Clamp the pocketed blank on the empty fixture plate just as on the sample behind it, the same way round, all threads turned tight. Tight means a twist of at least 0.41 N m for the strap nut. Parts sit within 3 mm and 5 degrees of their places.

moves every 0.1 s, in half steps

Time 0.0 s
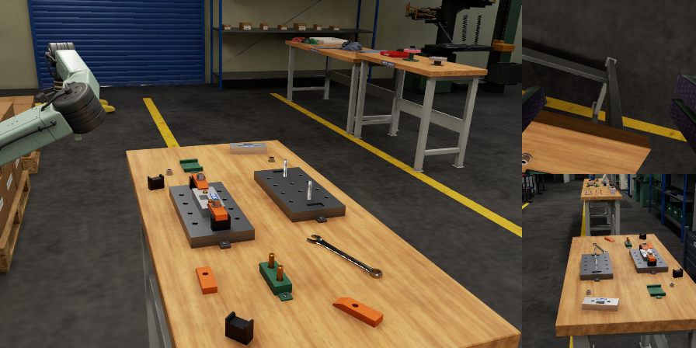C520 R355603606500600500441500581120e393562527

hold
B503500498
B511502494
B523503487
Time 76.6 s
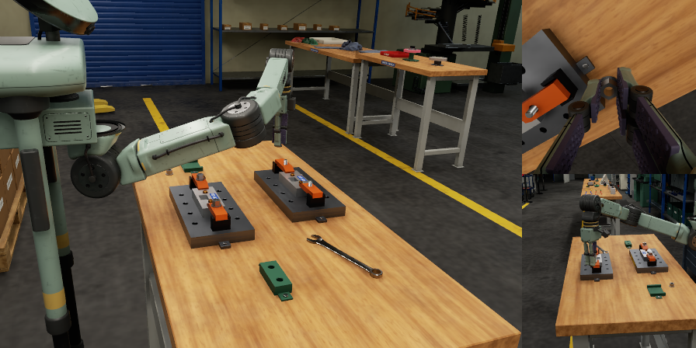C520 R515603613500600501526499597016e490569528

R514476420498416499500
R510482429498416499500
R512488436498416499500e495490445
R510496440497422501500e492488448
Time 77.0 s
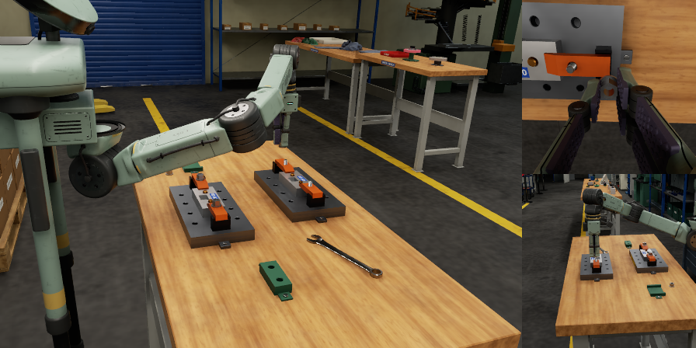C520 R518599595501600501458500591016e490567514

R509502443497432501500
R508518456500440500500
R506530468500450500500
R502524484500468500500
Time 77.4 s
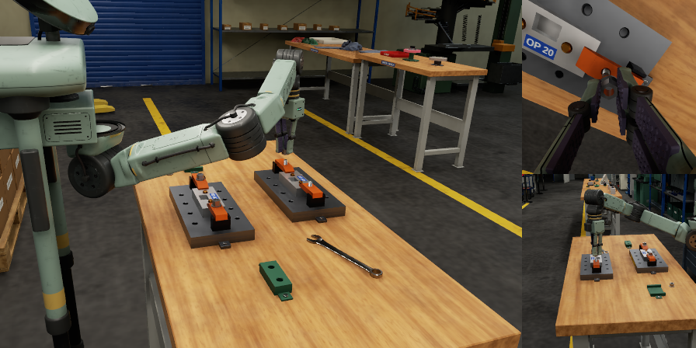C520 R520602585500600500423500564016e489570505

hold
R500500500
hold
hold
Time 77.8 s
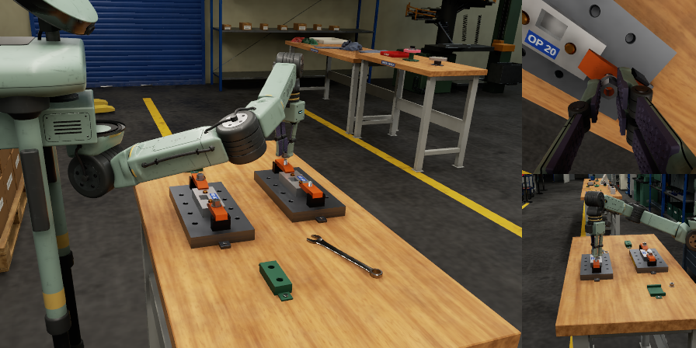C520 R520603585500600500420500560016e490571504

hold
R499502502
R501506503
R501508503
R500510500
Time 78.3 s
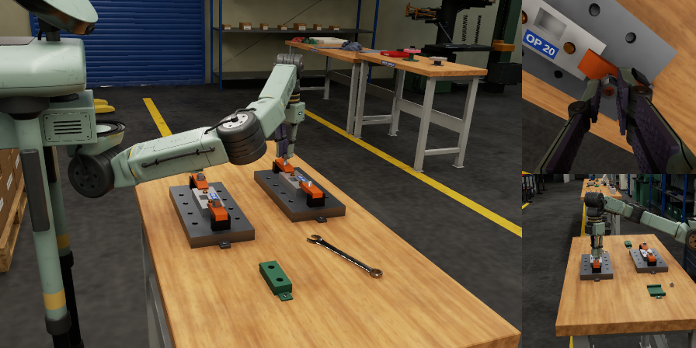C520 R520604585500600500420500560016e490571505

R500512500
R500512500
R500512500499500502500
R500510500
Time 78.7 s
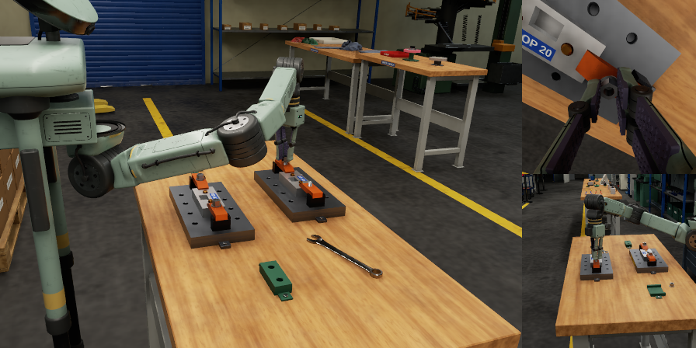C520 R520607585500600500420500560016e490573504

R500506500
hold
hold
R500500500500546500500
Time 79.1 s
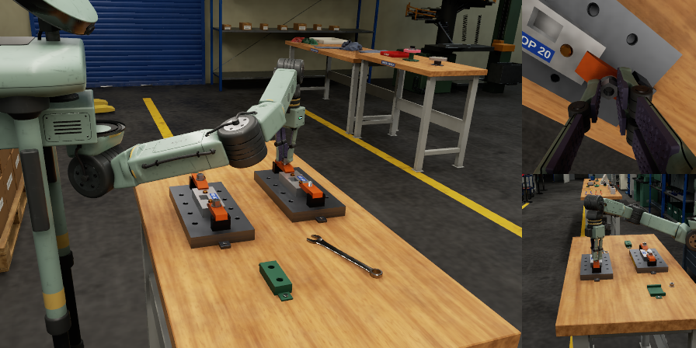C520 R520607585500600500422500562016e490573504

R500500500500594500500
R500500500500616500500
R500500500500616500500
R500500500500616500500
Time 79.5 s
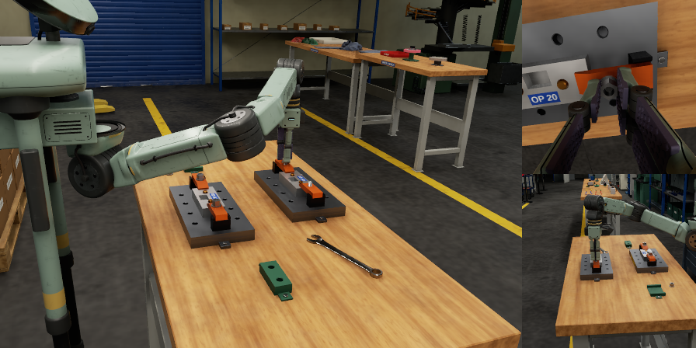C520 R520607585500600500493500600016e489569503

R500500500500616500500
R500500500500616500500
R500500500500618500500
R499500502500616500500
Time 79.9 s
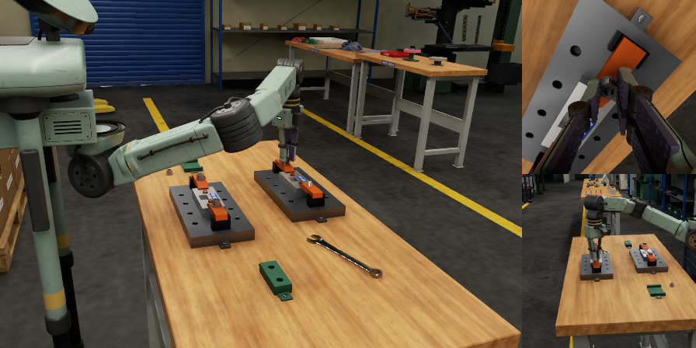C520 R520607585500600500570500572016e487564503

R499500502500618500500
R500500500500618500500e496490500
R500500500500616500500
R500500500500618500500e502502501
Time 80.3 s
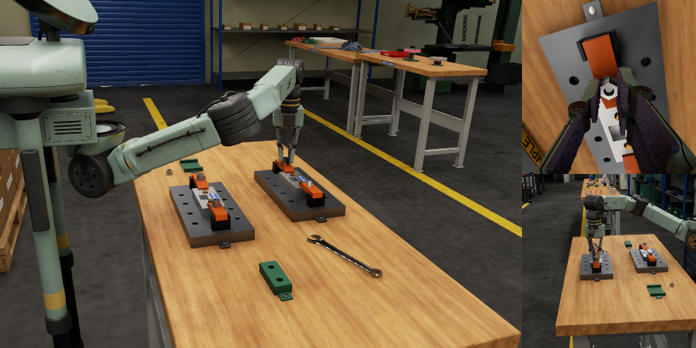C520 R520607585500600500600500495016e485560503

R500500500500618500500e502502501
R500500500500618500500e502502501
R500500500500618500500e500502500
R500500500500616500500
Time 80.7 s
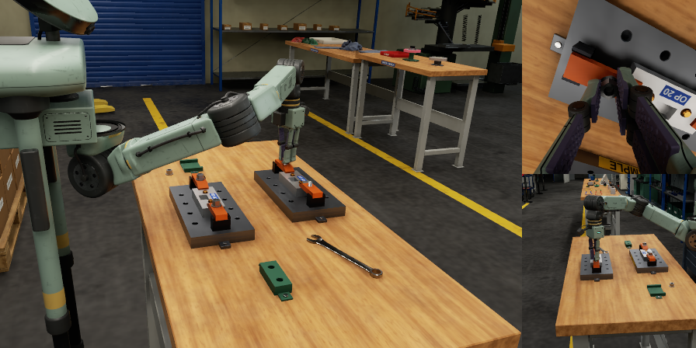C520 R520607585500600500569500428016e486561503

R500500500500614500500e502504501
R500500500500618500500
R500500500500616500500e501502498
R500500500500616500500e501502498
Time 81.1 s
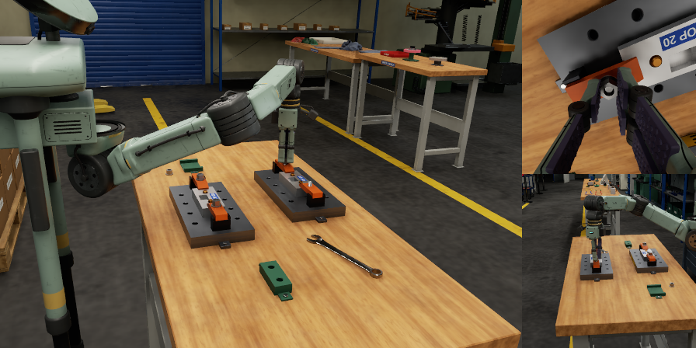C520 R520607585500600500482500402016e485560503

R500500500500618500500e500502500
R500500500500618500500e501504498
R500500500500618500500
R500500500500618500500e494484500
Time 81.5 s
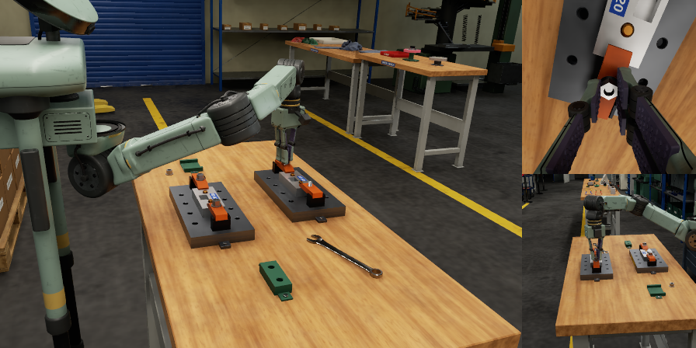C520 R520607585500600500414500449016e485560503

R500500500500612500500e500500500
R500500500500574500500
R500500500500528500515
R500500500500466500500
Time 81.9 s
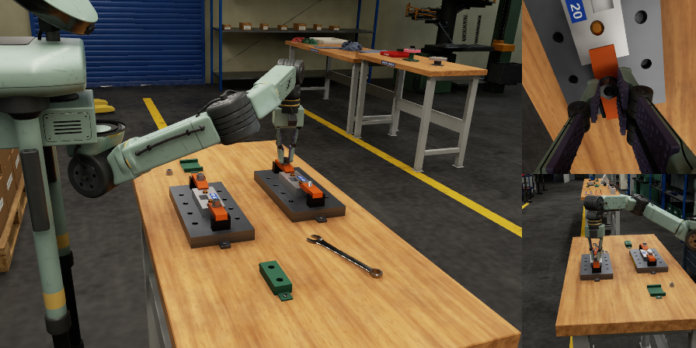C520 R520607585500600500401500487019e485560503

R500500500500412500500
R502502501500386500500e515534501
R502502501500382500500
R500500500500380500500
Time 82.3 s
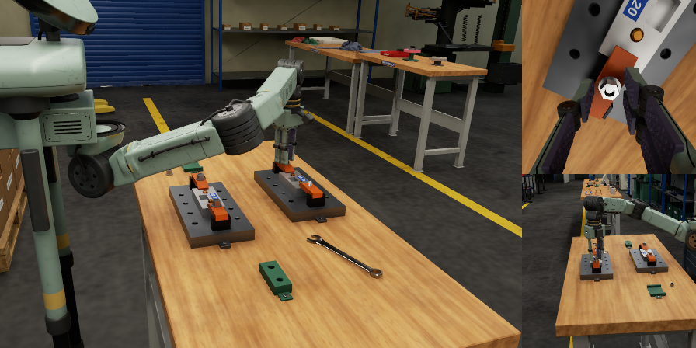C520 R520608585500600500440500420031e487565503

R500498500500380500500
R499500502500380500500
R499500502500384500500
R500502500500382500500e501504498
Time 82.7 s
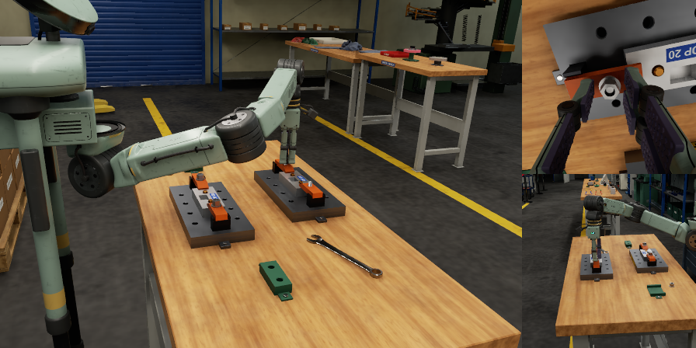C520 R520607585500600500523500403031e489570504

R500500500500380500500
R498500499500382500500
R499500502500382500500e498496499
R500502500500382500500
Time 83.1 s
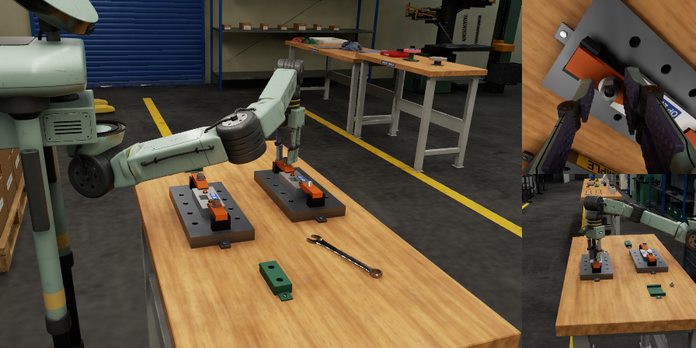C520 R520608585500600500589500454031e489570504

R500498500500382500500
R500500500500382500500e499498497
R500502500500382500500e495488496
R498498499500380500500
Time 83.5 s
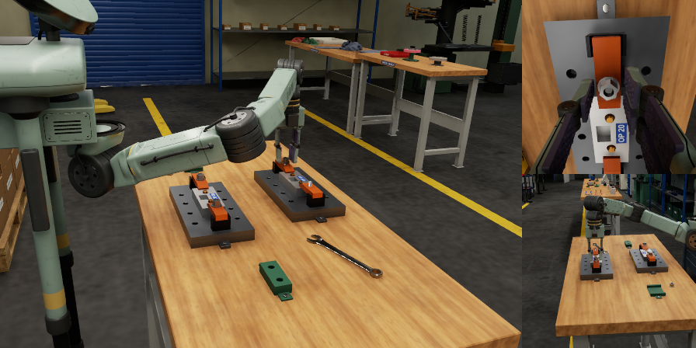C520 R520608585500600500592500538031e489570504

R498500499500382500500e500500500
R500500500500382500500e498494499
R501500498500380500500
R501500498500382500500e502504501
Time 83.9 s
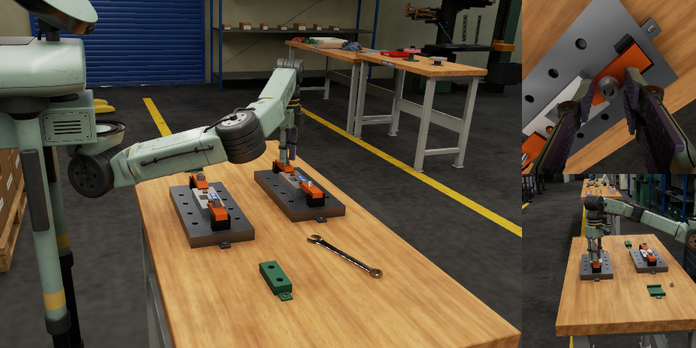C520 R520607585500600500531500595031e489570504

R500502500500380500500e498494499
R500500500500382500500
R500498500500388500469
R500500500500426500500
